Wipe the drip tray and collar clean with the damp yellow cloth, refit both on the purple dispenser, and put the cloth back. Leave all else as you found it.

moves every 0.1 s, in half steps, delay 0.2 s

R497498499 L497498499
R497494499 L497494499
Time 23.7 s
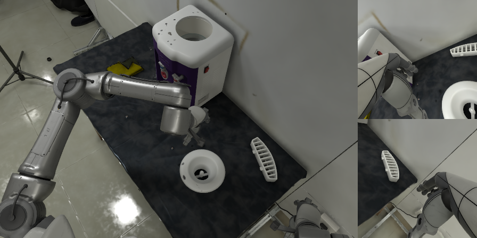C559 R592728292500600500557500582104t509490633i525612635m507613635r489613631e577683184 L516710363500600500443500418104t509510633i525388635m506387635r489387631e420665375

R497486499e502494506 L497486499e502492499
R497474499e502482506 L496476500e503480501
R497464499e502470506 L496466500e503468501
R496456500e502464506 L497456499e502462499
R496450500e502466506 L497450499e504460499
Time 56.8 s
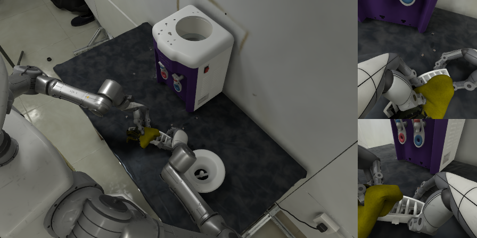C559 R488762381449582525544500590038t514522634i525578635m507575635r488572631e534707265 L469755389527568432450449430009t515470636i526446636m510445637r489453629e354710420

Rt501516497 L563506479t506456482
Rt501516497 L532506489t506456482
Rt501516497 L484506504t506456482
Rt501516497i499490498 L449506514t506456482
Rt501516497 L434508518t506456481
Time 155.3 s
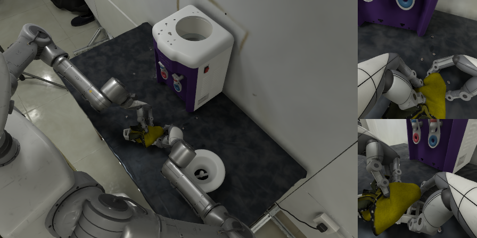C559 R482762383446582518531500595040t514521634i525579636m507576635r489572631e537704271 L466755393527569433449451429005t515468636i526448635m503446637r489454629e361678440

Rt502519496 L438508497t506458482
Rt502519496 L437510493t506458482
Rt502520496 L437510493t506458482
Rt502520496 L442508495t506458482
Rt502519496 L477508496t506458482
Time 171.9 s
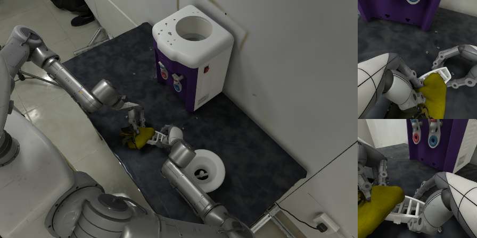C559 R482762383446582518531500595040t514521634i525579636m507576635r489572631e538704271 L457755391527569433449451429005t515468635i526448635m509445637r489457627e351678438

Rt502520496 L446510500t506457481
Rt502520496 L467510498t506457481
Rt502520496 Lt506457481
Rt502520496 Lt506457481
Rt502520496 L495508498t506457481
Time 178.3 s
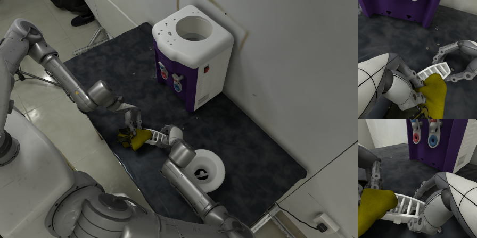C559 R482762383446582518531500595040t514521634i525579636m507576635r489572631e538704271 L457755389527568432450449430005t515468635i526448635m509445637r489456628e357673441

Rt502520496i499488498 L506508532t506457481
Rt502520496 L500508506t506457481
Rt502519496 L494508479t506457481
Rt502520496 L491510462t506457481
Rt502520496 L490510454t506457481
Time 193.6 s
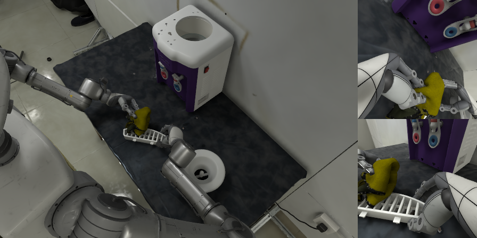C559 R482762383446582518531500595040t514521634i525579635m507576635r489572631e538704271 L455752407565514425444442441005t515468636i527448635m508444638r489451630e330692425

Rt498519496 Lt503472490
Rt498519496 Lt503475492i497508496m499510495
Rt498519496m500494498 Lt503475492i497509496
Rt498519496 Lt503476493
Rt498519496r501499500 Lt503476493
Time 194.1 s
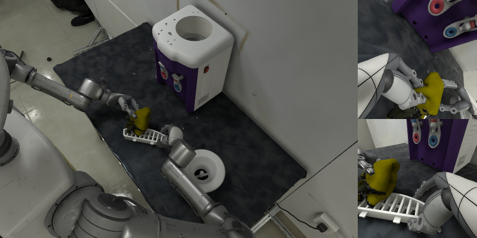C559 R482762383446582518531500595040t514521634i525579635m507576635r489572631e538704271 L455752407565514425444442441006t515468636i525447635m507444637r489450631e330692425

Rt498519496 Lt503476493
Rt498519496 Lt503476492
Rt498519496r500498500 L501498504t503476492
Rt498519496 L503498514t503476492
Rt498519496 L504496522t503476493
Rt498519496r500497499 L505494528t503476493
Rt498519496i499489498 L505494528t503476493
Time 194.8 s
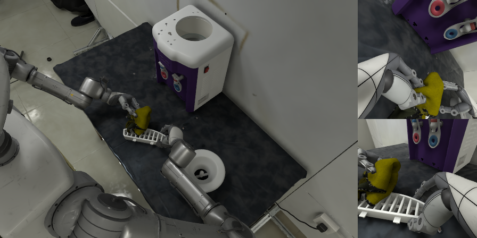C559 R482762383446582518531500595040t514521634i525579635m507576635r489572631e538704271 L456752410565514425444442441006t515468636i525447635m507444637r489450631e332690427

Rt498519496 L504496526t503476493
Rt498519496 Lt503476493
Rt498519496 L497498488t503476492
Rt498519496 L494498468t503476492
Rt498519496 L491500461t503476493
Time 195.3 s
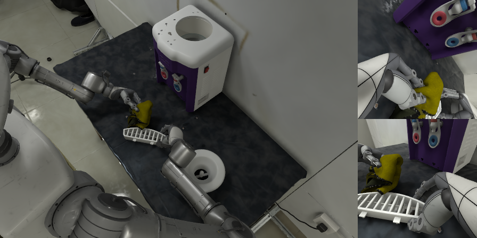C559 R482762383446582518531500595040t514521634i525579635m507576635r489571631e538703271 L457751415565514425444442441006t515468636i525447635m507444637r489450631e334687429

Rt498519496 L493498462t503476493
Rt498519496r500498500 L494498468t503476493
Rt498519496 L496498484t503476493
Rt498519496 L503498512t503476493
Rt498519496 L506498532t503476492
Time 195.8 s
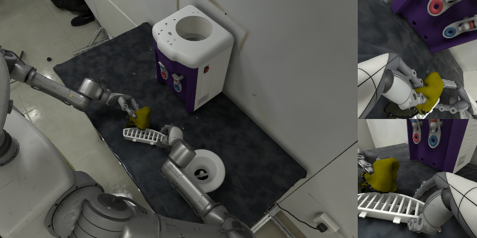C559 R482762383446582518531500595040t514521634i525579636m507576635r489572632e538704271 L455751407565514425444442441006t515468636i525447635m507444637r489450631e330691425

Rt498519496 L509498539t503474492i497511495r500501500
Rt498519496 L508496536t503476493i497511496
Rt498519496 L504496531t503476493e516488513
Rt498519496 L503498523t503476493i496510496
Rt498519496 Lt503472491i495512495
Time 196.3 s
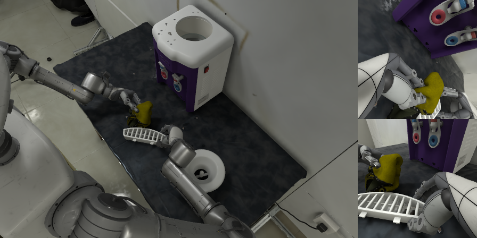C559 R482762383446582518531500595040t514521634i525579636m507576635r489572632e538704271 L457751416565514425444442441006t515468636i526448635m507444637r489451631e334687429

Rt498519496 Lt503475492i496510496
Rt498519496 Lt503475492
Rt498519496 Lt503475492
Rt498519496 Lt503475492
Rt498519496 Lt503475492
Rt498519496 Lt503475492
Rt498519496 L499486498t503475492
Rt498519496 L499464498t503475492
Rt498519496 L499448507504504500500t503475492
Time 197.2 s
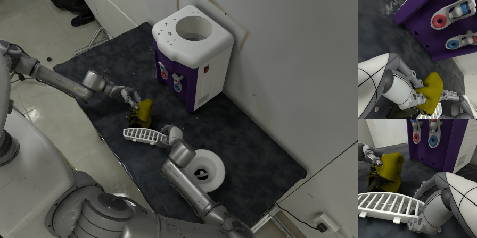C559 R482762383446582518531500595040t514521634i525579636m507576635r489572632e538704271 L457751418565514425444442441006t515468636i525448635m507444637r489451631e335686430

Rt498519496 L494446524514514503500t503475492
Rt498519496 L487454544526524505500t503472491i497512495
Rt498519496 L483470561535534506500t504468489i496513494m498512494r500501499
Rt498519496 L481484570538538509500t504465487i495515493m498513493
Rt498519496 L480488573540540510500t505462485i495517492m499514493r500502499
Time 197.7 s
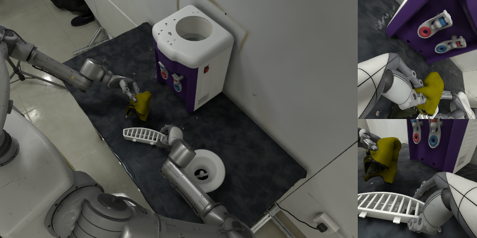C559 R482762383446582518531500595040t514521634i525579636m507576635r489572632e538704271 L455740424555526421438449440006t515468636i526449635m507444637r489451631e340665439

Rt498519496 L480488573542540509500t505459482i497520490m500515492
Rt498519496 L481488570542540509500t506458481i494520490
Rt498519496 L480488568540542510500t506458481
Rt498519496 L480488568540542510500t506458481
Rt498519496 L480488568543540506500t505459481
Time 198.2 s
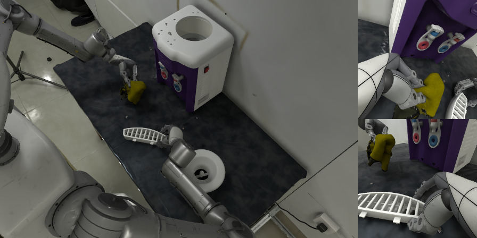C559 R482762383446582518531500595040t514521634i525579636m507576635r489572632e538704271 L448739444523559423421464450004t516467636i526449635m506444638r489453630e353648444

Rt498519496 L478490565542540498500t505459481
Rt498519496r500497499 L478490565540540493500t505459481
Rt498519496 L476490564541538490500t505459481i493519490
Rt498519496m500495499 L476490564540538488500t505459481
Rt498519496 L476492564540540488500t505459482
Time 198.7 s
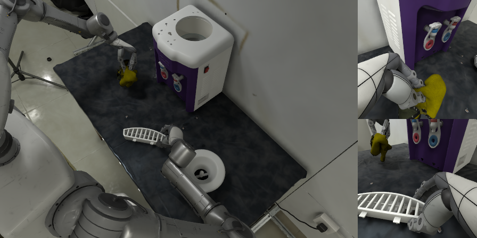C559 R482762383446582518531500595040t514521634i525579636m507576635r489571631e538704271 L442737464499585448406481471003t516466635i526448635m505445638r489453630e357644445

Rt498519496 L475494562539540489500t505460482
Rt498519496 L475494562539538489500t505460482
Rt498519496 L476496557539536489500t505460482
Rt498519496 L479500545535534490500t505460482
Rt498519496 L484516530527526491500t505460482
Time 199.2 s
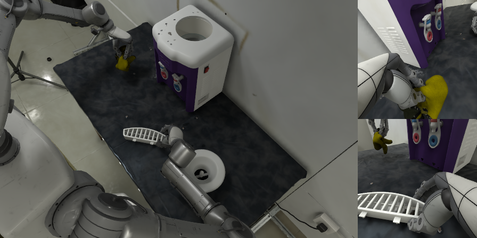C559 R482762383446582518531500595040t514521634i525579636m507576635r489571631e538704271 L435737483497599484400497503003t516465635i526447635m505444638r489453630e354647444

Rt499519496 L490536519514514497500t505461482
Rt499519496 L494550507t505461482
Rt499519496 L497550497502502499500t505461482
Rt499519496 L497542488502500499500t505461482
Rt499519496 L499530486t505461482
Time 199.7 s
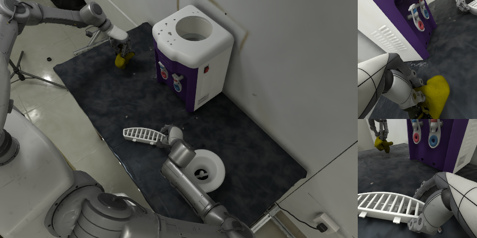C559 R482762383446582518531500595040t514521634i525579636m507576635r489571631e538704271 L431746491500600500402500518003t516465635i526447635m505444638r489453630e355656444

Rt499519496 L498524484t505461482
Rt499519496 L498524484t505461482
Rt499519496 L497524482t505461482
Rt499519496 L497520482t505461482
Rt499519496 L496516484t505461482
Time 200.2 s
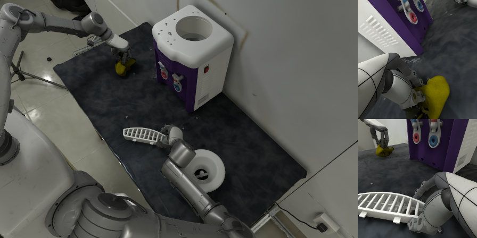C559 R482762383446582518531500595040t514521634i525579636m507576635r489571631e538704271 L431754487500600500402500518003t516465635i526447635m505444638r489453630e354661443

Rt499519496 Lt505461482
Rt499519496 Lt505461482
Rt499519496 Lt505461482
Rt499519496 Lt505461482
Rt499519496m500494498 Lt505461482
Rt499519496 Lt505461482
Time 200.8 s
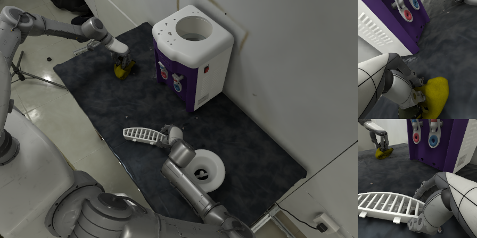C559 R482762383446582518531500595040t514521634i525579636m507576635r489571631e538704271 L431757485500600500402500518003t516465635i526447635m505444638r489453630e353662443

Rt499519496 L501496497t505461482
Rt499519496 Lt505461482
Rt499519496 Lt505461482
Rt499519496 L501498497t505461482
Rt499519496 Lt505461482
Rt499519496 Lt505461482i493520490
Rt499519496 L499502498t503473489i496509496m501505495r500491502
Rt499519496 L499506496t499500499i500485502m502483499r499474504
Rt499519496 L500508496t496523500i500465501m501470499r500464503
Rt499519496 L501508497t495530500i500466499m500468499r500466500
Rt499519496 L499508498t496525498i498477497m500480497r500480498
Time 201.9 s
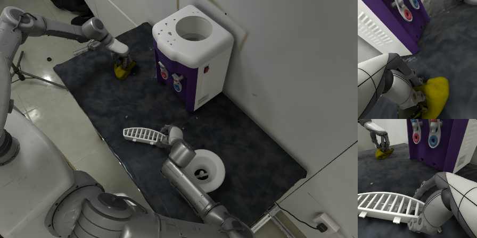C559 R482762383446582518531500595040t514521634i525579636m507576635r489571631e538704271 L431759485500600500402500518013t516464634i525437637m506433637r488435633e354663443

Rt499519496 L499508498t498514498i499491498m500493498r500491498
Rt499519496 L499504498t499507498i500498500
Rt499519496
Rt499519496 Lt500497500i500503500m500501500r500502500
Rt499519496 Lt501489501i500506500m500502500r500506500
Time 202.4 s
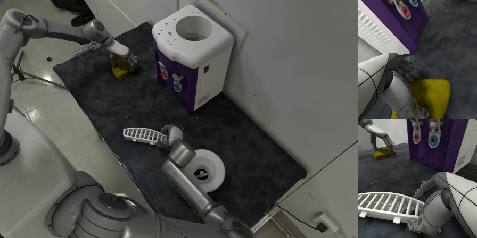C559 R482762383446582518531500595040t514521634i525579636m507576635r489571631e538704271 L431761485500600500402500518072t511495633i525408635m506408635r488408631e354665442

Rt499519496 Lt501482501i500509500m500504500
Rt499519496 Lt501484500i500508500m500505500r500505500
Rt499519496 Lt500491499i500506499m500506499r500505500
Rt499519496 Lt500497500i500505500m500506500r500508500
Rt499519496 L499486496t499500500m500505500r500508500
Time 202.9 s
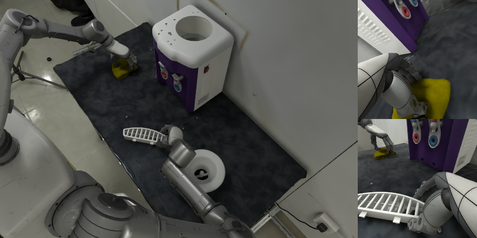C559 R482762383446582518531500595040t514521634i525579636m507576635r489571631e538704271 L431761485500600500402500518045t514477633i525418635m506413635r489415631e354665442

Rt499519496 L499474496t499501500
Rt499519496 L499466498i500502500m500503500r500504500
Rt499519496 L499466498r500503500
Rt499519496 L499466498t499504500i500494500m500497500r500492500
Rt499519496 L496468500500496500500t499508500i500490500m500493500r500487500
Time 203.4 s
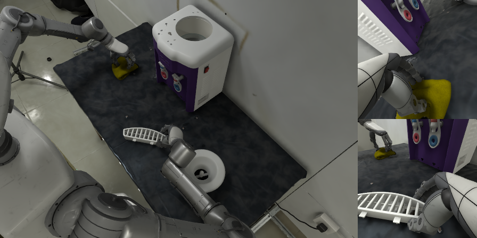C559 R482762383446582518531500595040t514521634i525579636m507576635r489571631e538704271 L431755485500600500402500518041t514478633i525423635m506420635r489425631e352660443

Rt499519496 L494468502500486500500t498510500i500488500m500490500r500486500
Rt499519496 L491466504500474500500t499509500i500491500m500492500r500491500
Rt499519496 L483458507500460500500i500495500r500495500
Rt499519496 L478448511499452498500
Rt499519496 L477444512499450498500
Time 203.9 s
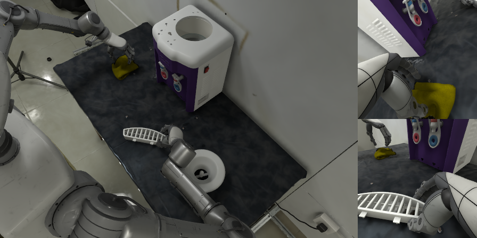C559 R482762383446582518531500595040t514521634i525579636m507576635r489571631e538704271 L429747487500600500400500503064t512489634i525409635m506409635r489409631e346651442

Rt499519496 L481448512500452500500
Rt499519496 L487460510500462500500
Rt499519496 L490470506500474500500
Rt499519496 L492482501500486500500
Rt499519496
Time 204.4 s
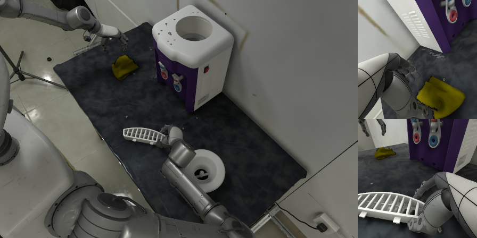C559 R482762383446582518531500595040t514521634i525579636m507576635r489571631e538704271 L424735490501600500407501462066t512490633i525408635m506408635r489407631e341636441

Rt499519496
Rt499519496
Rt499519496 L501498497501498502500t501497500i500501500m500501500r500501500
Rt499519496 L504502500501490502500t501493500i500505500m500505500r500505500
Rt499519496 L507506501500480500500
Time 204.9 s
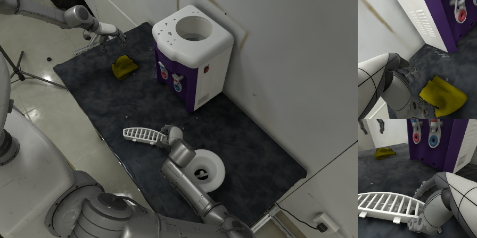C559 R482762383446582518531500595040t514521634i525579636m507576635r489571631e538704271 L423734491500600500409500458066t512490633i525408635m506408635r489408631e341634441

Rt499519496 L509514505500466500500t501495501i500505500m500505500r500505500
Rt500519496 L510516509500456500500t501497500i500505500m500505500r500505500
Rt500519496 L513516510501450502500t500494500m500502500
Rt500519496 L515514511503450501500t500501500i500501500r500501500e587466508
Rt500519496 L514514514503450501500t500499500i500502500m500501500r500501500e571486506
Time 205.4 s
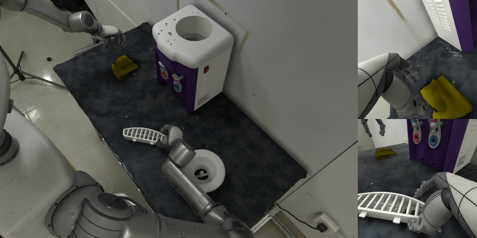C559 R482762383446582518531500595040t514521634i525579636m507576635r489571631e538704271 L426738493500600499428500430049t513481634i525416635m506416635r489416631e354627443

Rt500519496 L507522512501446502500t500501500i500501500e562502505
Rt500519496 L507524512501444504500e564508504
Rt500519496 L509524512501444504500e562520505
Rt500519496 L513520510503448503500e553526504
Rt500519496 L511518506503454503500e543534504
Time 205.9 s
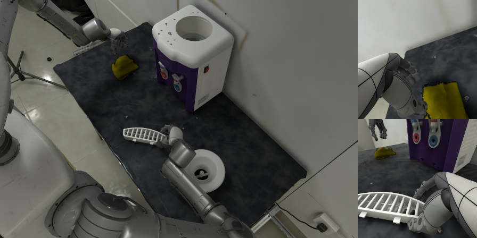C559 R482762383446582518531500595040t514521634i525579636m507576635r489571631e538704271 L429744497500600499471499404048t513481634i525417635m506417635r489417631e370626444

Rt500519496 L509514505501462502500e527536504
Rt500519496 L503512503501472502500e517536504
Rt500519496 L503506501501484502500e510526503
Rt500519496
Rt500519496
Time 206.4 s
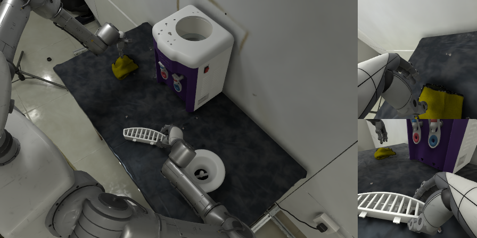C559 R482762383446582518531500595040t514521634i525579636m507576635r489571631e538704271 L431748499499600499503499400048t513481634i525417635m506417635r489417631e375634445

Rt500519496
Rt500519496
Rt500519496 L499514496502500499500
Rt500519496 L500536494e495548504
Rt500519496e501498504 L500542494501500497500e489558504
Rt500519496 L497538497e488554503
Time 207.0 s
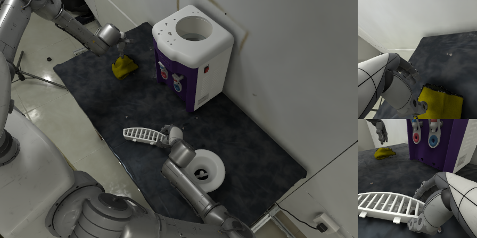C559 R482762383446582518531500595040t514521634i525579636m507576635r489571631e538704271 L431750499499600500503500400048t513481634i525417635m506417635r489417631e374638445

Rt500519496 L499532496e492550501
Rt500519496 L499528496e498544501
Rt500519496 L500526496e502538499
Rt500519496 L499524498e499536498
Rt500519496 L499514498
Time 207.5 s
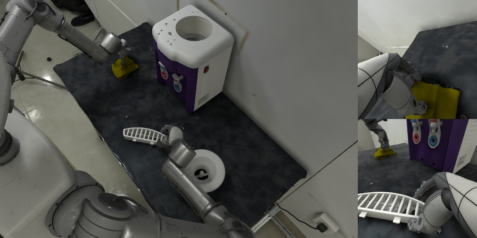C559 R482762383446582518531500595040t514521634i525579636m507576635r489571631e538704271 L431760499500600500503500400048t513481634i525417635m506417635r489417631e371650445

Rt500519496 L499506498
Rt500519496
Rt500519496
Rt500519496 Li500501500
Rt500519496 Lt500497501i500504500m500503501r500504500
Rt500519496 Lt501496500i500505500m500504500r500505500
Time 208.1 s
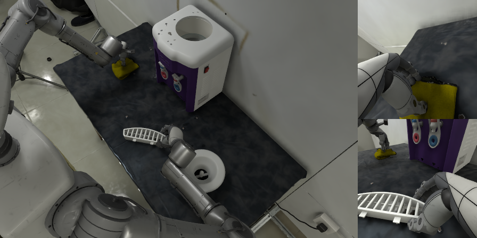C559 R482762383446582518531500595040t514521634i525579636m507576635r489571631e538704271 L431763499500600500503500400047t513481634i525418635m506417635r489417631e371652445

Rt500519496 L499502496i500505500m500505500r500505500
Rt500519496 Lt501495500i500505500m500505500r500505500
Rt500519496 L497500499i500505500m500505500r500505500
Rt500519496 Li500506500m500505500r500505500
Rt500519496 Lt501495500i500506500m500505500r500505500
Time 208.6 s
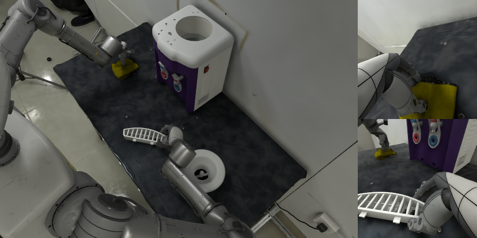C559 R482762383446582518531500595040t514521634i525579636m507576635r489571631e538704271 L431762498500600500503500400038t514478634i525425636m506424635r489425631e371652445

Rt500519496 L499502498t501494500i500506500m500505500r500505500
Rt500519496 Li500506500m500505500r500505500
Rt500519496 Lt500498500i500507500m500505500r500505500
Rt500519496 Li500507499m500506499r500505500
Rt500519496 Li500508499m500506499r500505500
